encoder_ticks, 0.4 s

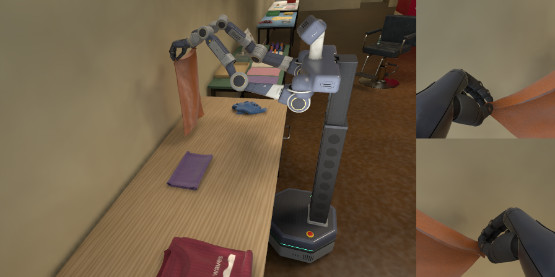R joints 4 111 -40 30 33 -71 17, 759 -133 1405, 45 1 -89, 89 0 45, 0, tips 17 45 122, 21 54 125, 4 54 125, -12 49 122, -27 52 109. L joints -1 109 -27 30 19 -72 14, 759 119 1406, 45 0 -89, -89 0 -45, 0, tips 15 -42 123, 21 -56 126, 4 -55 125, -12 -49 122, -28 -52 109. Torso joints 621. Base. Camera 57 1440 1801, 33 -78 -54, -94 -34 -9
2089,3309,1592,2391,2426,1243,2242,0,17,45,122,21,54,125,4,54,125,-12,49,122,-27,52,109,2042,3284,1740,2389,2267,1225,2209,0,15,-42,123,21,-56,126,4,-55,125,-12,-49,122,-28,-52,109,621,0,0,2048

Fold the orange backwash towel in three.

2088,3309,1591,2395,2424,1240,2245,0,17,57,117,20,45,121,4,50,123,-12,49,122,-27,52,109,2046,3282,1742,2396,2268,1222,2209,0,17,-56,117,20,-45,121,5,-50,123,-12,-50,122,-28,-52,109,621,2,-20,2075
